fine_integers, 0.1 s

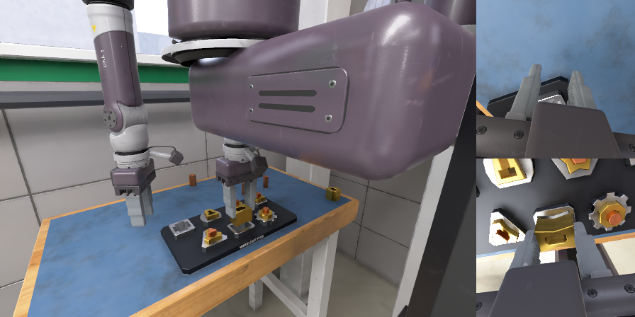R 228 60 877, 0 -1 -100, -1 -100 1, 43. L 344 252 868, 0 0 -100, 83 -55 1, 35. Base. Camera -139 320 1134, 79 -54 -29, -57 -82 -1
22794,6034,87656,31278,-81,-19,4350,34377,25203,86784,27641,14813,13,3548,0,0,0

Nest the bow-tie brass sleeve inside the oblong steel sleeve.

22638,6288,87134,31322,-36,-55,3327,34427,25146,86777,27647,14816,5,3548,7,6,1
